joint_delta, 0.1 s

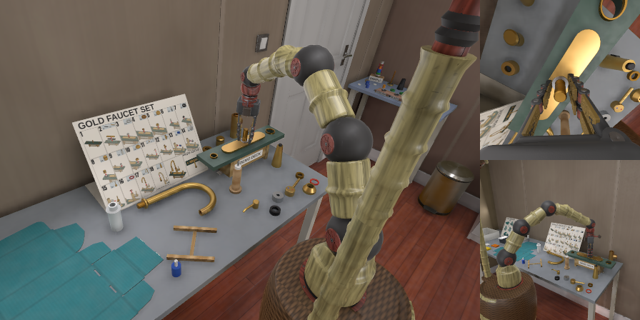R joints 22 33 18 68 -1 60 -149, 688 -270 139, 1 -1 -100, -80 -60 0, 35. Torso joints 115. Base. Camera -109 563 818, 57 -59 -57, -67 -74 9

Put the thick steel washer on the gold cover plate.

R500500501501500497500515 B500500500
